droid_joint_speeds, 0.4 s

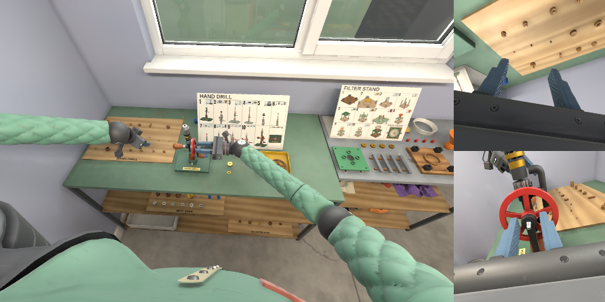R joints 36 6 -65 65 -46 50 -104, 686 312 145, -20 98 0, 98 20 0, 31. L joints 76 81 -116 112 27 -39 -135, 643 579 169, 55 10 -83, 31 90 32, 60. Torso joints 903. Base. Camera 136 27 895, 59 15 -79, 25 -97 0

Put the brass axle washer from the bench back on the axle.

[0.01, 0.12, -0.01, 0.10, -0.03, 0.00, 0.04, 0.72, 0.00, 0.00, 0.00, 0.00, 0.00, 0.00, 0.00, 0.45, 0.000, 0.000, 0.000, 0.000]
